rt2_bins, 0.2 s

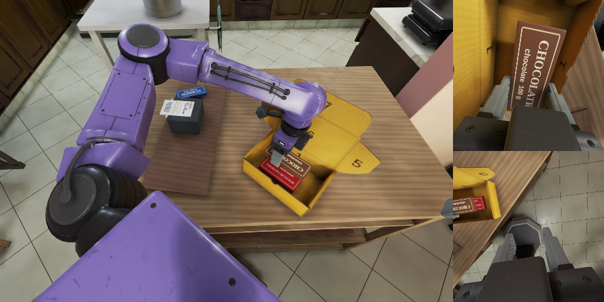R 378 -165 1170, 20 0 -98, 0 -100 0, 46. L 466 132 935, -1 1 -100, -100 3 1, 57. Base. Head 40 56. Camera 105 45 1452, 43 36 -83, 64 -77 0

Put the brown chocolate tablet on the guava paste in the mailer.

0 128 128 128 128 128 128 129 129 128 128 128 128 128 114 128 128 128 128 128
